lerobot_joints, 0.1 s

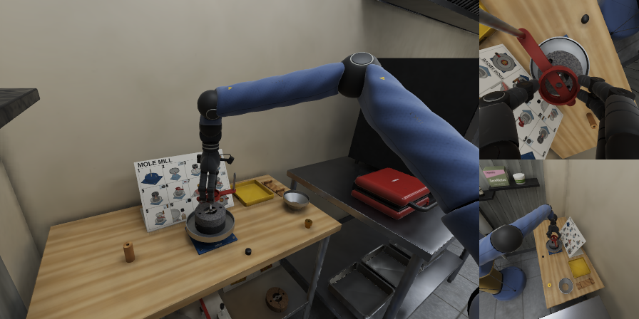R joints 123 14 -121 88 -70 32 18, 832 -16 208, 0 0 -100, -80 60 0, 67, tips 0 -47 177, 15 42 178, -15 44 178. Torso joints 622. Base. Camera 146 287 666, 78 -49 -39, -51 -86 5
{"j1.pos": 122.8, "j2.pos": 14.0, "j3.pos": -120.5, "j4.pos": 88.0, "j5.pos": -69.6, "j6.pos": 32.0, "j7.pos": 18.2, "grip.pos": 44, "thumb_x.pos": 0.0, "thumb_y.pos": -46.8, "thumb_z.pos": 176.5, "index_x.pos": 15.2, "index_y.pos": 42.0, "index_z.pos": 178.0, "middle_x.pos": -15.2, "middle_y.pos": 43.7, "middle_z.pos": 177.7, "t1.pos": 622.1, "forward.pos": 0.0, "left.pos": 0.0, "turn_left.pos": 0.0}

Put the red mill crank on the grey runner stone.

{"j1.pos": 121.8, "j2.pos": 14.3, "j3.pos": -120.7, "j4.pos": 89.0, "j5.pos": -68.2, "j6.pos": 30.6, "j7.pos": 19.3, "grip.pos": 35, "thumb_x.pos": 0.0, "thumb_y.pos": -23.5, "thumb_z.pos": 171.8, "index_x.pos": 15.2, "index_y.pos": 23.5, "index_z.pos": 174.1, "middle_x.pos": -15.2, "middle_y.pos": 25.1, "middle_z.pos": 174.6, "t1.pos": 623.0, "forward.pos": 0.0, "left.pos": 0.0, "turn_left.pos": 0.0}
